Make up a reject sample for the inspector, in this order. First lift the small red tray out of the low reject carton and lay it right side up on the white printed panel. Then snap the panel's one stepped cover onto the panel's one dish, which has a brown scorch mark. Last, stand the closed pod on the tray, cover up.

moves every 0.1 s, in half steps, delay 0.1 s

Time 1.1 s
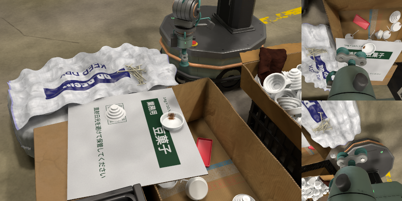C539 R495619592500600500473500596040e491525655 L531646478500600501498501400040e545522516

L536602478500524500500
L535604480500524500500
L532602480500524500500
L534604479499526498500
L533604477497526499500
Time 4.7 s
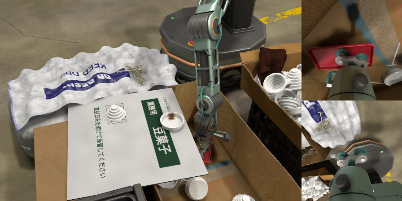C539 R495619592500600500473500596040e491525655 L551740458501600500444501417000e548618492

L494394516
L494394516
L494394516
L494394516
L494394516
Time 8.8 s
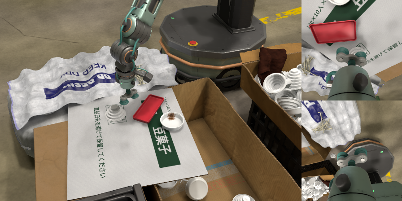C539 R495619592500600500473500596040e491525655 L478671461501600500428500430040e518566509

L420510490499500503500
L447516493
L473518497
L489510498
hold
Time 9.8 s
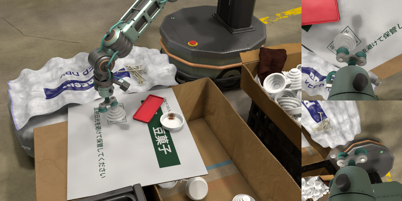C539 R495619592500600500473500596040e491525655 L462678459500600500428500430000e516589508

L500516500
L502514499
L499508498
L500508500
hold
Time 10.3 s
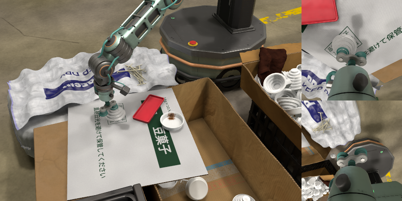C539 R495619592500600500473500596040e491525655 L462682459501600500429501430000e517595508

hold
hold
L499488498
L501468497
L515440494
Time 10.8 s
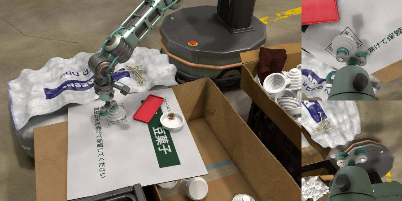C539 R495619592500600500473500596040e491525655 L462680459501600501429501430000e517595508

L540430487496502505500
L571446480
L595470473
L608486469499500503500
L609492471e543446470
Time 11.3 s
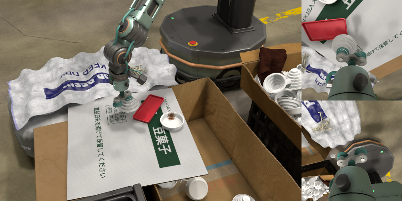C539 R495619592500600500473500596040e491525655 L479668454500600500429500430000e519571506

L609496471e545452474
L609496471e541464474
L600502472499502503500
L594510474
L565520482
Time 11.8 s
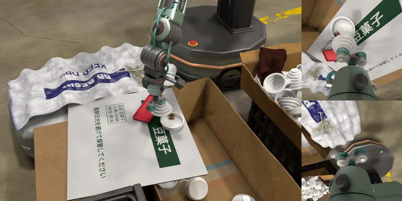C539 R495619592500600500473500596040e491525655 L508667447499600502429501430000e531560499

L532526490
L512520496
L502508499495502503500
hold
L499500498496502505500
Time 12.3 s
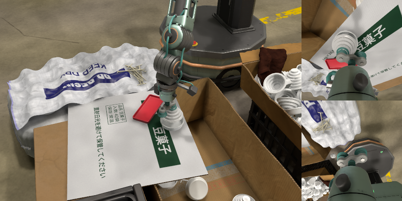C539 R495619592500600500473500596040e491525655 L514671445499600502428501430000e534562496

L500500500
hold
hold
L501510497
L499520496499500506500
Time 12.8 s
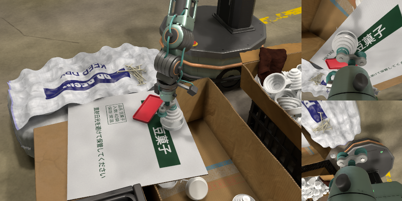C539 R495619592500600500473500596040e491525655 L514672445499600502428500430000e534562496

L501522497
L501518497
L500512500
L500510500
L499508498
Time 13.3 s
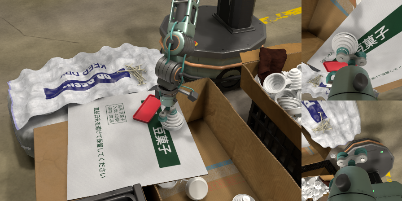C539 R495619592500600500473500596040e491525655 L514676445498600503429500430000e535566494

L498508497
L493508493
L485508486
L478508476
L472504471
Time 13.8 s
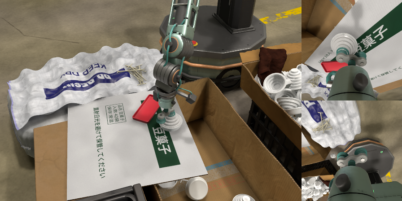C539 R495619592500600500473500596040e491525655 L512677443498600503429501430000e535569494

L469502470
L468504468
L469504470
L469504470
L475504474
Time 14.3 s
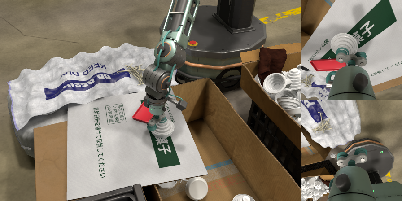C539 R495619592500600500473500596040e491525655 L505677435498600503429501430000e535578492

L481504479
L489504488
L495504493
hold
hold
